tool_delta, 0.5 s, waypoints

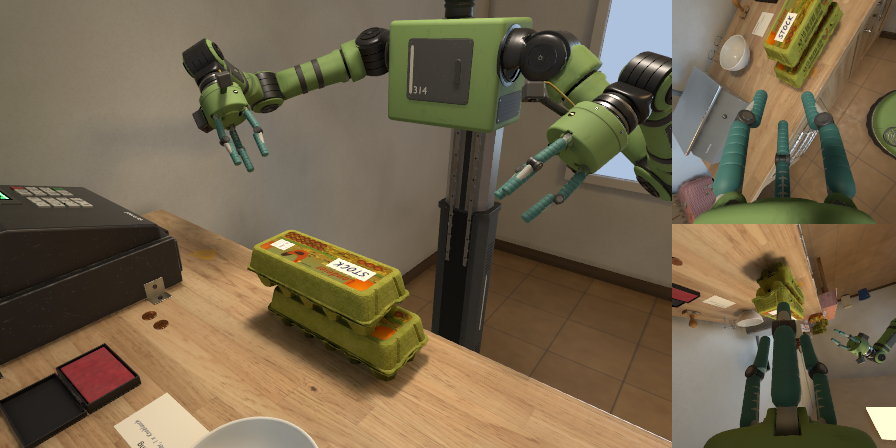R -166 227 806, 42 72 -56, 65 20 74, 47. L 236 222 564, -77 61 -20, -19 8 98, 46. Camera 460, -1 41 91, 100 3 0

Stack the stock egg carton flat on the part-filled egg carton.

R492459570518516460472 L531457599485492518473
